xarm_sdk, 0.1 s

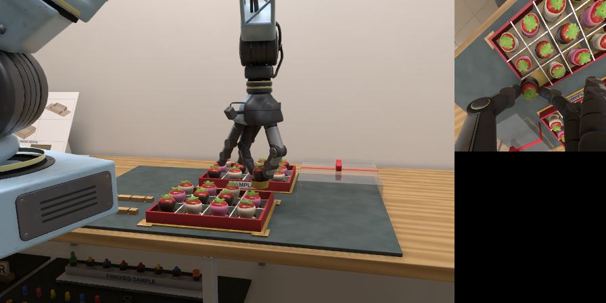R 612 -113 115, -1 -2 -100, 31 95 -2, 31, tips 0 -29 176, 30 111 168, 0 25 178, -30 103 172. Camera -206 -567 353, 81 54 -21, 55 -83 -2
arm.set_servo_cartesian([612.4, -113.1, 114.9, -178.9, -0.4, 161.6])
arm.set_gripper_position(174)
arm.move_thumb(0.0, -28.9, 176.1)
arm.move_index(30.3, 110.9, 168.3)
arm.move_middle(0.0, 25.5, 177.9)
arm.move_ring(-30.3, 103.3, 171.9)

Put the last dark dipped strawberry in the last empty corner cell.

arm.set_servo_cartesian([623.5, -98.2, 101.8, -178.9, -0.4, 155.6])
arm.set_gripper_position(90)
arm.move_thumb(0.0, -24.8, 175.1)
arm.move_index(30.3, 111.7, 168.0)
arm.move_middle(0.0, 19.0, 176.3)
arm.move_ring(-30.3, 102.9, 172.1)
